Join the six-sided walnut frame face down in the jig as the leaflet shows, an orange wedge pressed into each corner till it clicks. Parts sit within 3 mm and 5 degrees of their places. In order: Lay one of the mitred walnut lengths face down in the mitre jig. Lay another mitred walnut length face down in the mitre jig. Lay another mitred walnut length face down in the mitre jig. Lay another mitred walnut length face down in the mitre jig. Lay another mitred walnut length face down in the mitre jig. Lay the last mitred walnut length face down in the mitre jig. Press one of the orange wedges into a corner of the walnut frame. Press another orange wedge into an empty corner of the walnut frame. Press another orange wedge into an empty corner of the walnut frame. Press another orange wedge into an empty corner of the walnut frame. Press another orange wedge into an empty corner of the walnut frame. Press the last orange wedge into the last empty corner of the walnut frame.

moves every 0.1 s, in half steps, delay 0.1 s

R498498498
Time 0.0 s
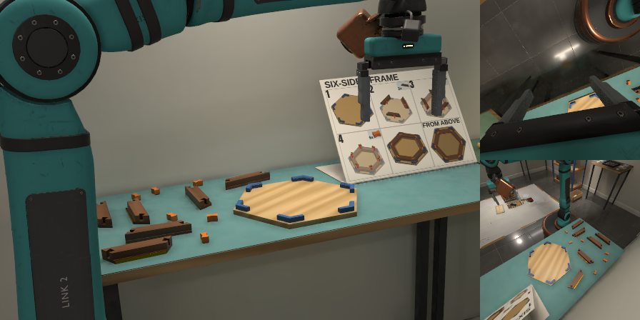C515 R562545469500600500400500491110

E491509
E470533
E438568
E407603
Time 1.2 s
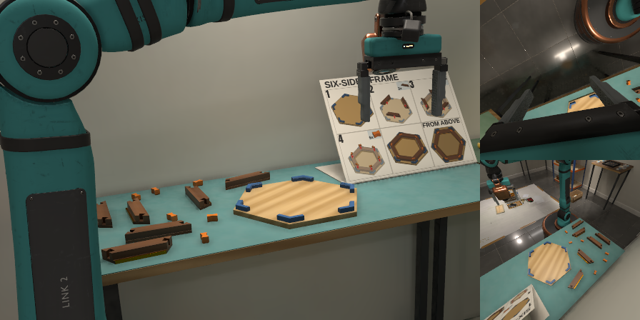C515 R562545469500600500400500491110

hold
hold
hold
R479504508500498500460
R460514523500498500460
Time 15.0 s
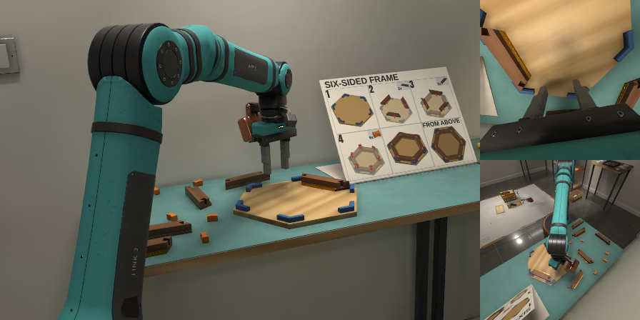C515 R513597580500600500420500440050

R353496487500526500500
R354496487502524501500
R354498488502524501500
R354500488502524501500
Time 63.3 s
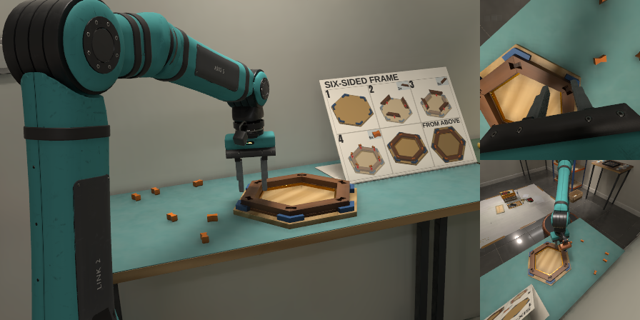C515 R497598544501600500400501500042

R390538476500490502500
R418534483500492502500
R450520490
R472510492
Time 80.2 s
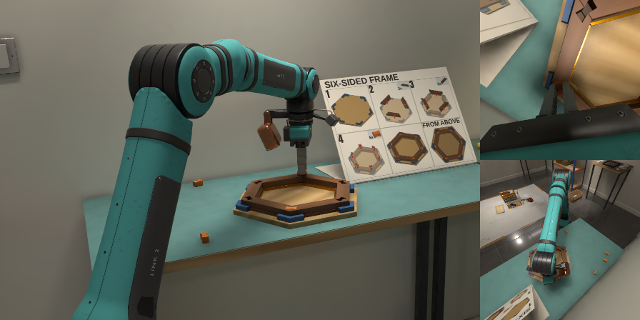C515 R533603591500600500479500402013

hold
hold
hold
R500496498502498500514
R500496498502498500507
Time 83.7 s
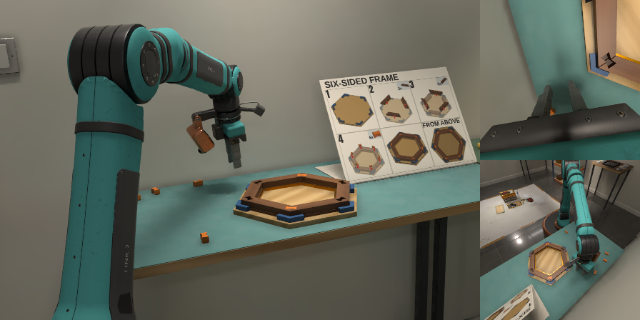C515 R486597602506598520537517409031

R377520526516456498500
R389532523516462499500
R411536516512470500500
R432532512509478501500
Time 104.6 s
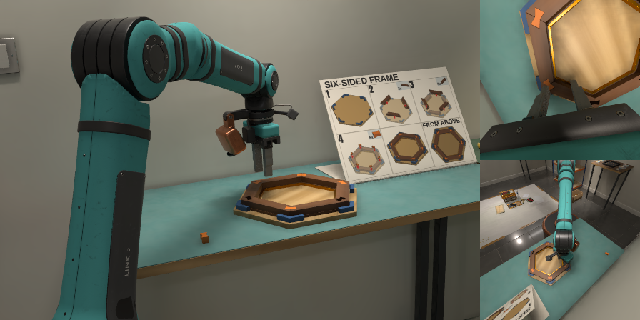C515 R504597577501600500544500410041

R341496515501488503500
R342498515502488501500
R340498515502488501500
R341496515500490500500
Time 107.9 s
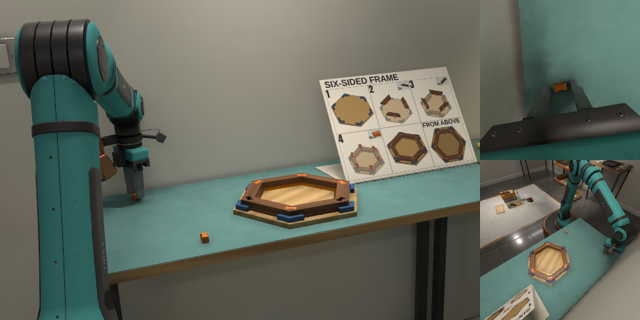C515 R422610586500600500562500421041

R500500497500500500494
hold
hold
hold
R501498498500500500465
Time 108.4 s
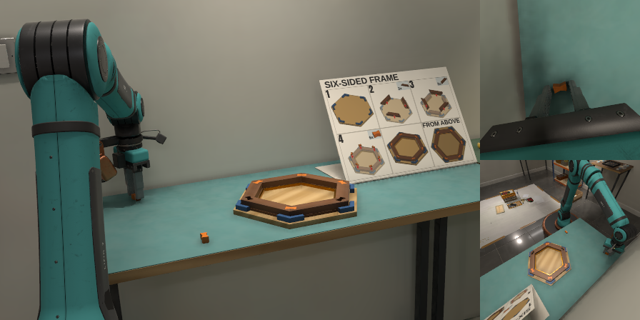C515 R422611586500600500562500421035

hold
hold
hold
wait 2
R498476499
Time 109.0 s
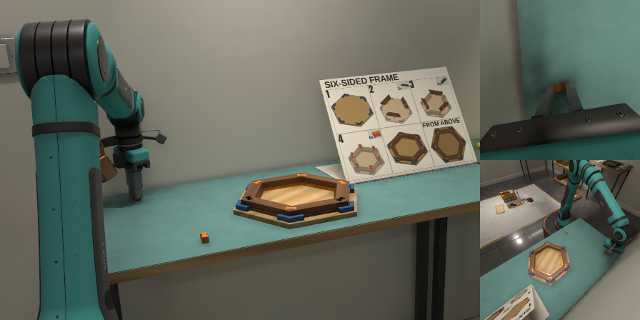C515 R423611586500600500562500421023

R502454497
R519430489500504500500
R542418479500506500500
R570432466500510500500
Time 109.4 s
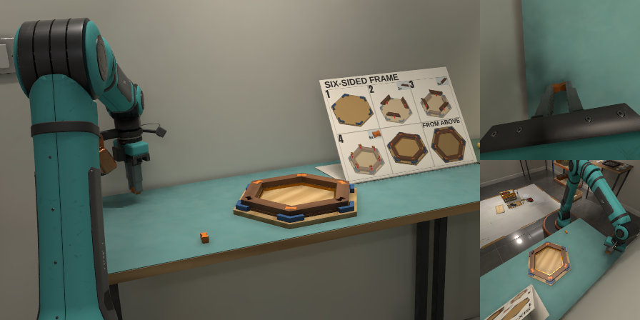C515 R424605585500600500561500421023

R594452456500512500500
R612476446500516500500
R624490441500516500500
R631494437500518500500
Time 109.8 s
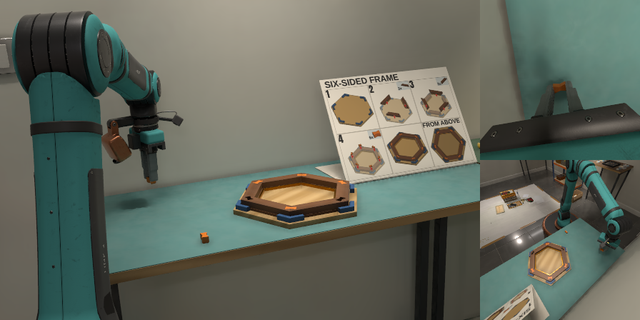C515 R437598579500600500556500417023

R633496436500518500500
R634496437501518498500
R633498437499518497500
R635498436499518497500
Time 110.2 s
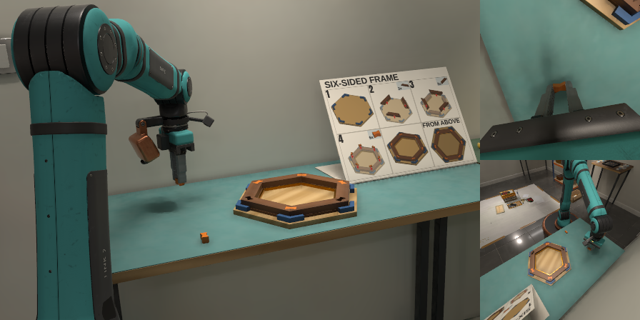C515 R457597570499600500548501412023

R634498435498518499500
R633498435498518499500
R632498437498518499500
R623500441499516497500
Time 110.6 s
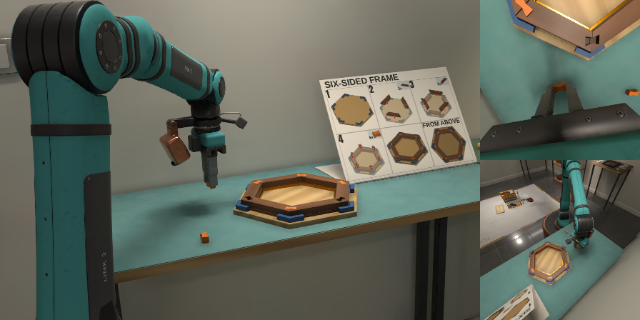C515 R479598560499600500539500408023

R612504445501514498500
R589510455501512498500
R566514467
R539510480501506498500
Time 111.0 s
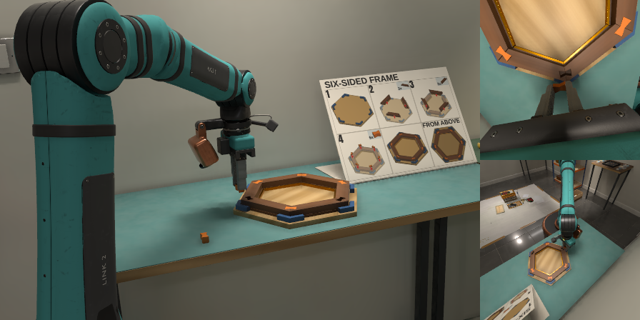C515 R493599553499600500533501406023

hold
hold
hold
R499498497
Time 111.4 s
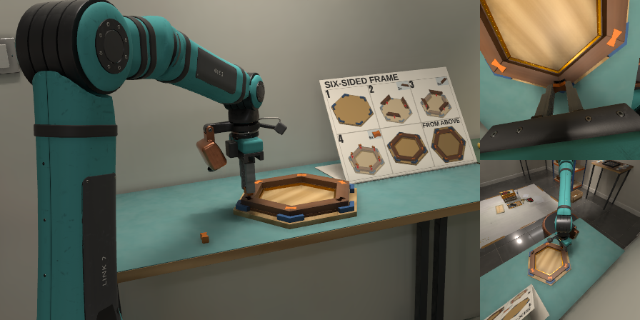C515 R497600552500600500531500405023

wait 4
R496498499
hold
hold
hold
R499502497
R499506497
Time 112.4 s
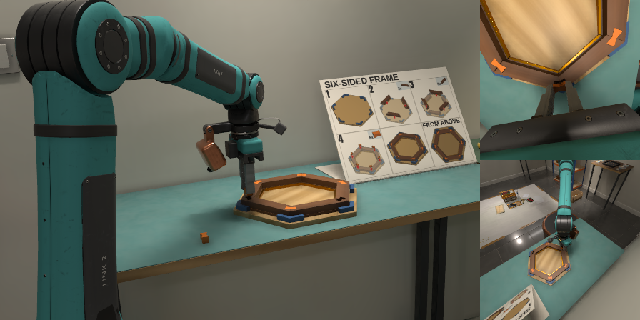C515 R497600552500600500531500405023

R499510497
R499512497
R499512497
R498512499
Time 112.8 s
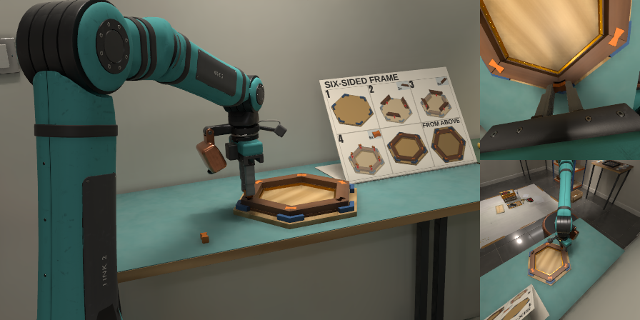C515 R497602552500600500531500405023

R498510499
R498508499
hold
hold
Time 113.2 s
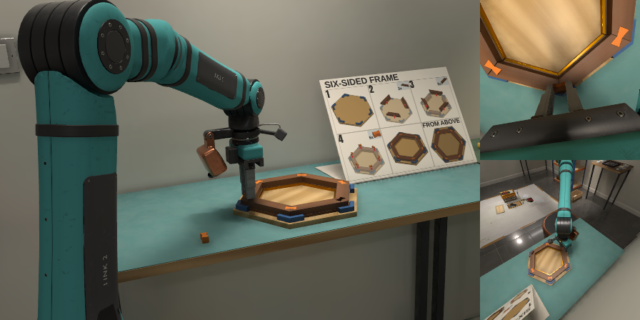C515 R497604552500600500531500405023

hold
hold
R497498497500500500514
R497498497500500500507
hold
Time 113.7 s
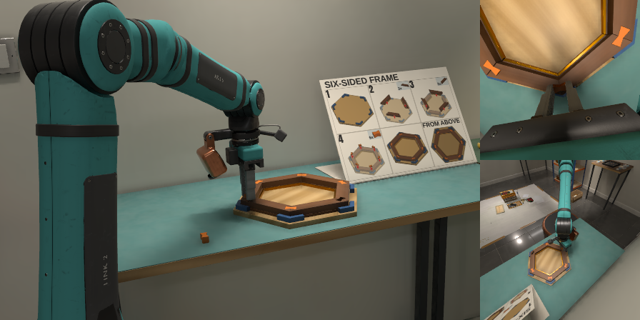C515 R497604552500600500531500405029

hold
R498492499
R500486500
R500484500500500500470
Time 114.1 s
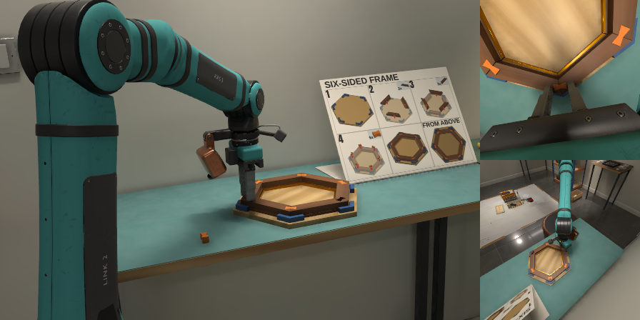C515 R496604552500600500531500405030

R499488497
R499498497
R499506497
R499512497
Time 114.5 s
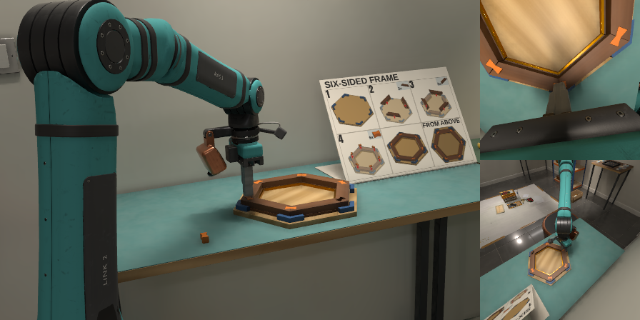C515 R496603552500600500531500405000

R498514499
R499512497
hold
hold
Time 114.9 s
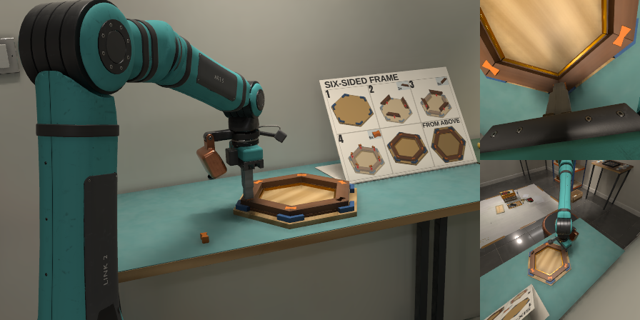C515 R497605552500600500531500405000

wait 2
R499484497
R497464495500500500540
R487452481500502500540
R475450460500504500533
R458466434500506500500
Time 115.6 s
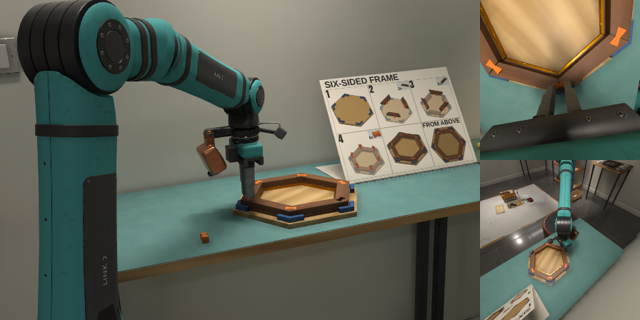C515 R496601551500600500531500405030

R446480413500506500500
R436490396500508500500
R430496385500508500500
R427500379500508500500
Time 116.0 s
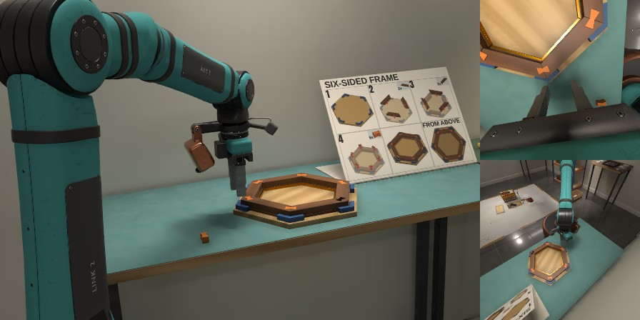C515 R490597541500600500528500404041

R426506380500508500500
R431520386500508500500
R438534397500508500500
R450538418
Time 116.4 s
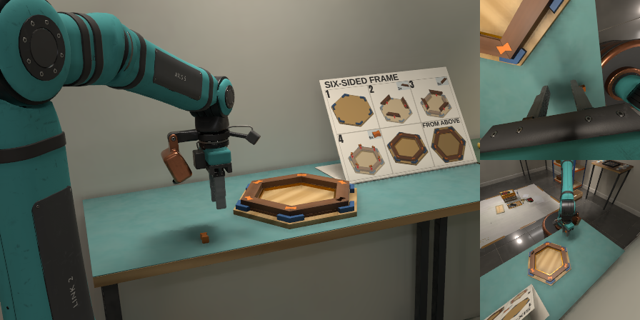C515 R479598523500600501524501403041

R463534438500504502500
R476522462
hold
hold
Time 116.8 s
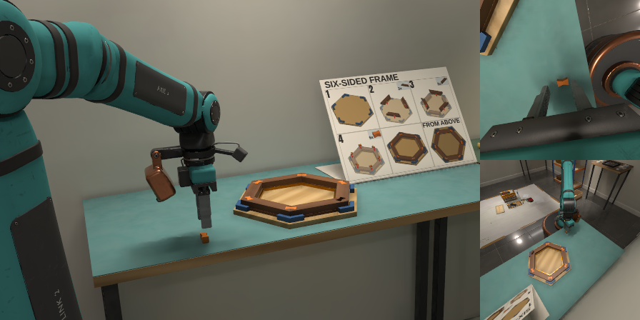C515 R473604512500600501521501402041

R499498496
hold
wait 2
R500512498
R500526500
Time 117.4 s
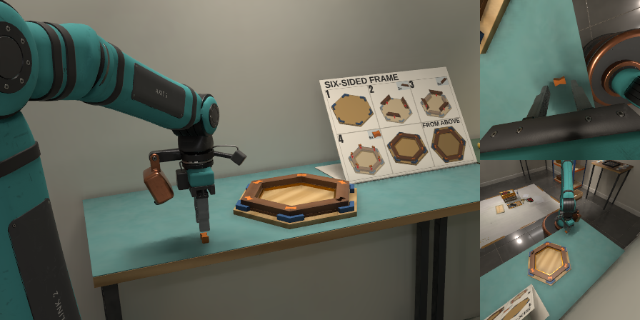C515 R472604511500600500521500402041

R502536500
R500534500
R500524498
hold
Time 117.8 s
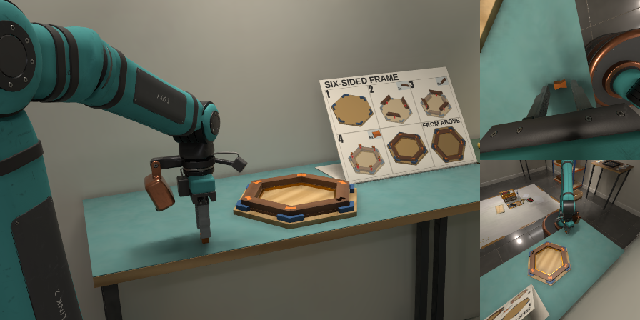C515 R472609512500600500521500402041

hold
R500500498500500500494
hold
R500498500500500500465
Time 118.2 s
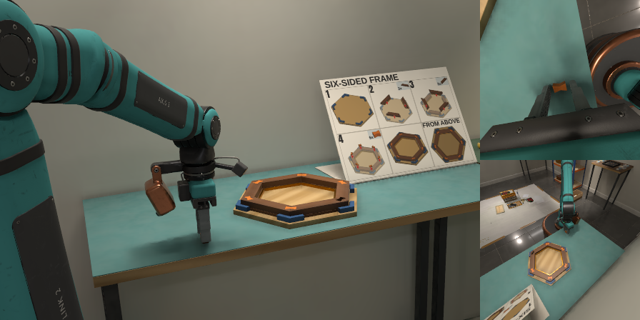C515 R472611512500600500521500402035

hold
hold
R498498498
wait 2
R500478498
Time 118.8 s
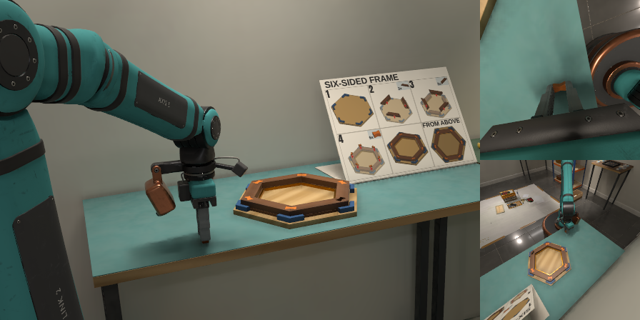C515 R472611512500600500521500402023

R504456501
R519430506500508498500
R542420513500516500500
R572434525500526500500
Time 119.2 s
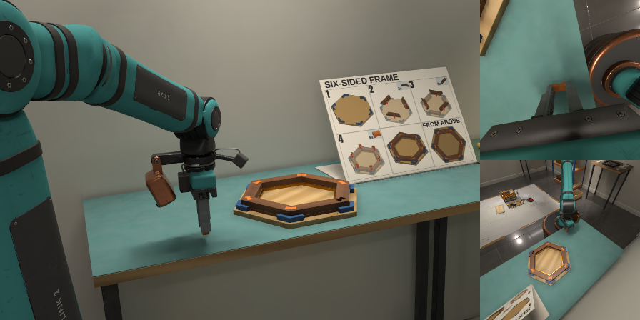C515 R473605512500600500520500402023

R597456535500534500500
R617478542498540500500
R630490546498544498500
R636494548500548498500
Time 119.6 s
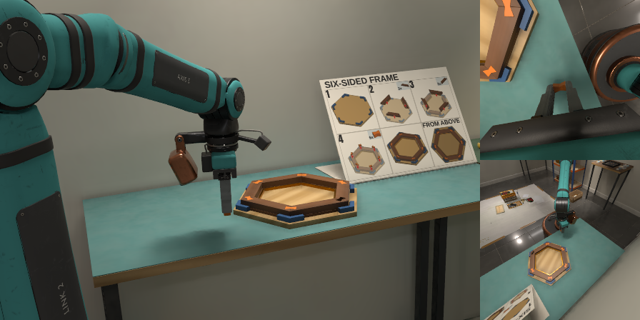C515 R487598517499600500503500400023

R638498550500548498500
R639498549500550498500
R640498551500548498500
R640498551502550498500
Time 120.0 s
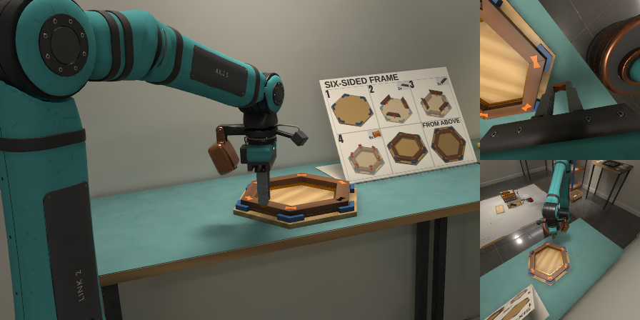C515 R508597525499600500478499402023

R639498549501550498500
R638498549501550497500
R636498549499548498500
R628500545499544498500
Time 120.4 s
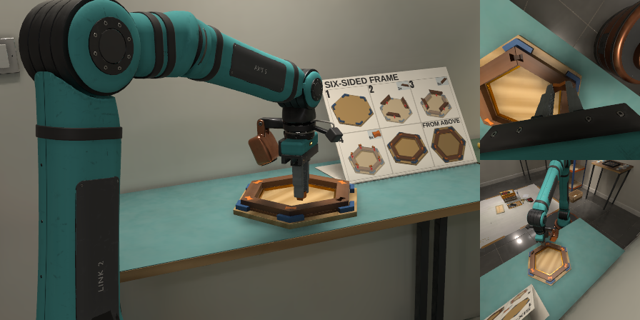C515 R529598533499600500454500411023

R615504541500540500500
R590510533502532499500
R566514524502524499500
R541512513
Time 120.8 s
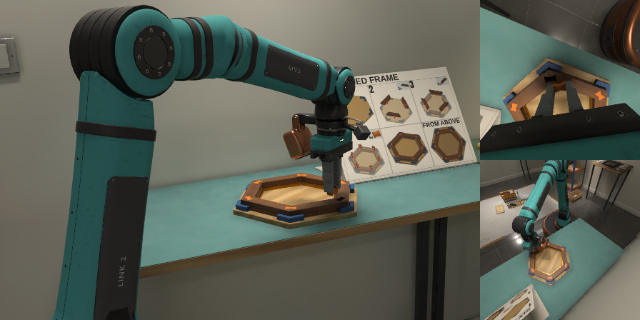C515 R546599539499600500437499422023

R521506506500508497500
hold
hold
hold
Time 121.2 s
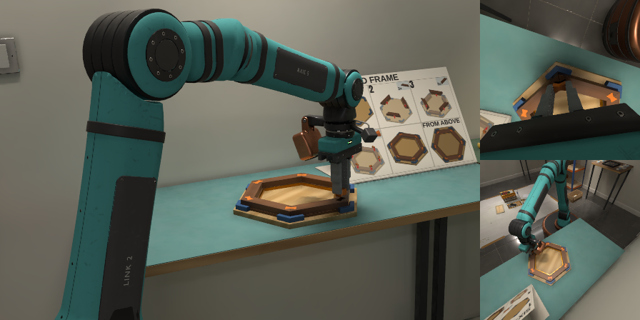C515 R549600540500600500433500425023

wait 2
R497500500
R494504500
R494508500
R496512498
R499512499
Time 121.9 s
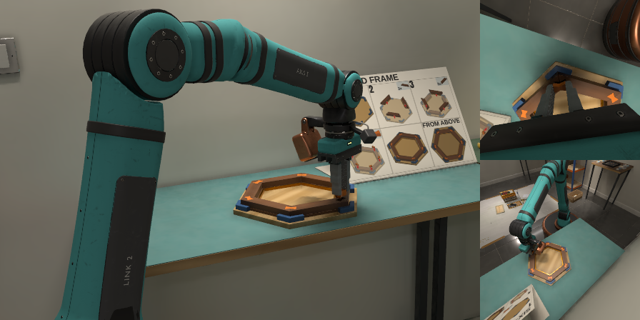C515 R549601541500600500433500426023

R499512499
R499510499
R499508499
hold
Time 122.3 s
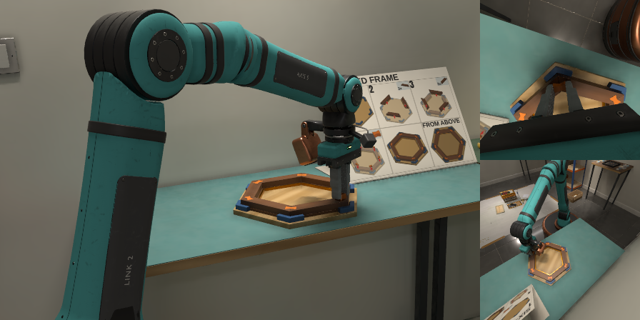C515 R549603541500600500433500426023

hold
hold
hold
R499496499500500500515
R499496499500500500507
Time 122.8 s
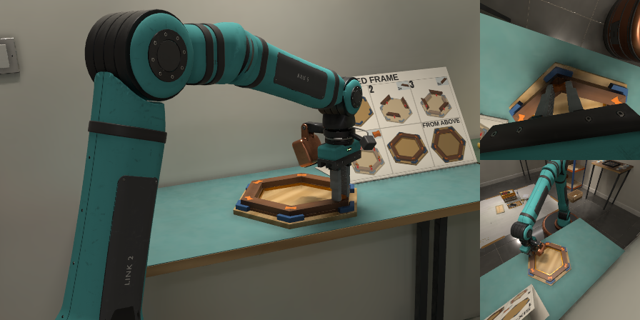C515 R549604541500600500433500426023

hold
hold
R499494499
R499486499
R499484499500500500470
